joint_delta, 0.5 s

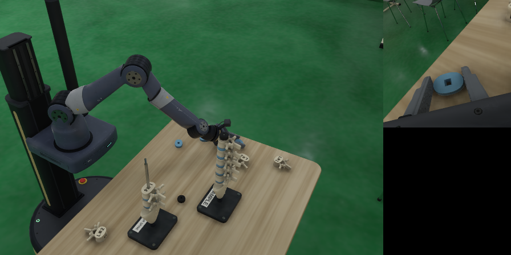R joints -25 63 70 -68 -22 -127, 669 375 16, 55 64 -53, 75 -66 -1, 47. Torso joints 422. Base. Camera 1138 -767 1089, -41 66 -63, 85 53 0

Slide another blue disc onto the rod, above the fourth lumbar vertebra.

R512431540433518578494 B500500500
